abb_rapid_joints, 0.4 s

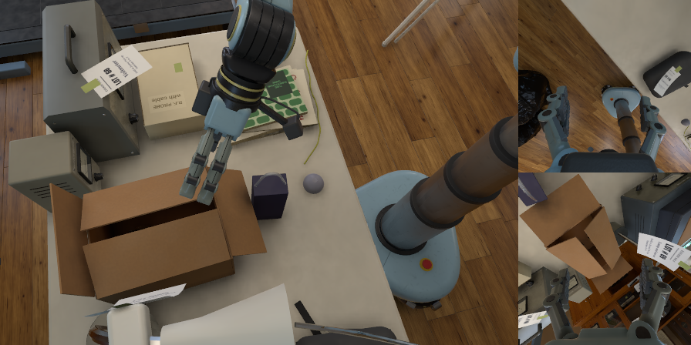R joints -7 72 118 49 -64 99, 464 -470 348, 56 -8 -82, 77 40 49, 104. L joints 52 0 60 0 -112 0, 614 241 318, 0 0 -100, 0 -100 0, 104. Torso joints 586. Camera 630 -284 891, -36 -19 -91, -53 85 3
T_ROB_R: MoveAbsJ [-7.3,71.7,118.1,48.9,-63.6,99.2], vmax, fine, tool0;
T_ROB_R: g_MoveTo 104.0;
T_ROB_L: MoveAbsJ [51.6,0.0,60.5,0.0,-111.8,0.0], vmax, fine, tool0;
T_ROB_L: g_MoveTo 104.0;
Set_torso [585.7];

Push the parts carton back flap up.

T_ROB_R: MoveAbsJ [-7.4,61.3,120.0,32.2,-65.7,114.5], vmax, fine, tool0;
